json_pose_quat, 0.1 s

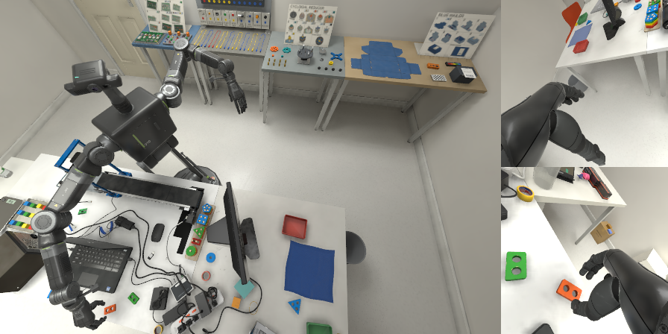R 369 -763 57, 0 0 -100, 82 -57 0, 44, tips 15 17 124, 23 76 125, 6 77 125, -10 40 66, -22 39 59. L 246 471 301, 1 0 -100, -91 42 -1, 96, tips 15 12 123, 21 -106 124, 4 -106 125, -13 -107 122, -28 -104 102. Base. Camera 866 -175 1163, -30 36 -88, 81 59 -3
{"right": {"position": [0.369, -0.763, 0.057], "rotation": [0.001, -0.887, -0.461, 0.000], "gripper": 0.044, "thumb": [0.015, 0.017, 0.124], "index": [0.023, 0.076, 0.125], "middle": [0.006, 0.077, 0.125], "ring": [-0.010, 0.040, 0.066], "little": [-0.022, 0.039, 0.059]}, "left": {"position": [0.246, 0.471, 0.301], "rotation": [0.003, -0.538, 0.843, -0.001], "gripper": 0.096, "thumb": [0.015, 0.012, 0.123], "index": [0.021, -0.106, 0.124], "middle": [0.004, -0.106, 0.125], "ring": [-0.013, -0.107, 0.122], "little": [-0.028, -0.104, 0.102]}, "base": [0.000, 0.000, 0.000]}

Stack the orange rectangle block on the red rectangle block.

{"right": {"position": [0.370, -0.763, 0.054], "rotation": [0.002, -0.888, -0.459, -0.001], "middle": [0.006, 0.076, 0.125], "little": [-0.022, 0.039, 0.060]}}
